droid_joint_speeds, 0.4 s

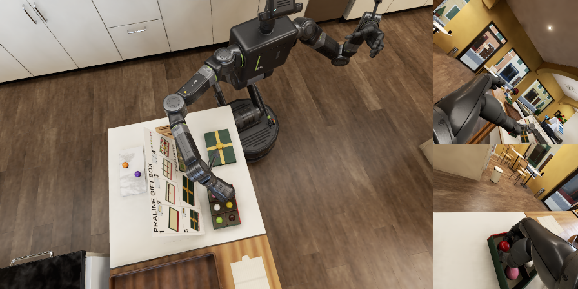R joints 93 71 -87 68 118 -58 -40, 557 -481 873, 1 10 -99, 87 49 6, 13, tips 15 27 124, 15 65 126, 7 45 65, -10 43 57, -22 41 52. L joints 36 45 30 133 98 -61 80, 358 225 1232, 9 -99 5, -96 -10 -25, 96, tips 15 12 123, 21 -106 124, 4 -106 125, -13 -107 122, -28 -104 102. Torso joints 207. Base. Camera 799 -612 1940, -40 17 -90, 46 89 -4

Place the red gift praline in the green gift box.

[0.00, 0.00, 0.00, 0.00, 0.00, -0.01, 0.00, 0.89, -0.001, -0.016, 0.001, -0.002, 0.017, 0.005, 0.000, 0.000, 0.000, 0.000, 0.000, 0.000, 0.000, 0.000, 0.000, 0.00, 0.00, 0.00, 0.00, 0.00, 0.00, 0.00, 0.00, 0.000, 0.000, 0.000, 0.000, 0.000, 0.000, 0.000, 0.000, 0.000, 0.000, 0.000, 0.000, 0.000, 0.000, 0.000, 0.000, 0.000, 0.000, 0.000]
